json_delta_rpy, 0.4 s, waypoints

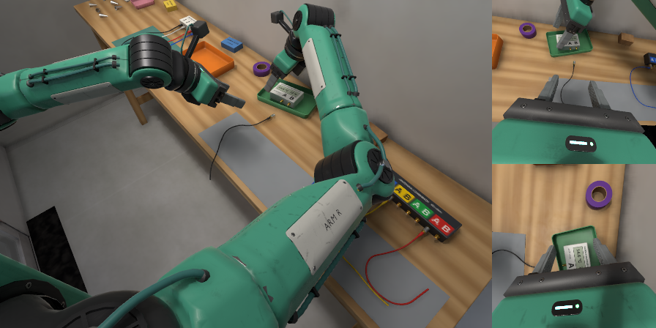R 792 -331 839, 24 38 -89, 85 -52 1, 75. L 621 -232 919, 46 -54 -71, -76 -65 0, 61. Camera 115 -359 1339, 59 13 -80, 13 -99 -7

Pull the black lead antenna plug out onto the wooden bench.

{"right": {"position": {"x": -39.8, "y": -31.0, "z": 66.7}, "rotation": {"roll": -0.3, "pitch": 0.0, "yaw": 0.0}, "grip": 0.84}}
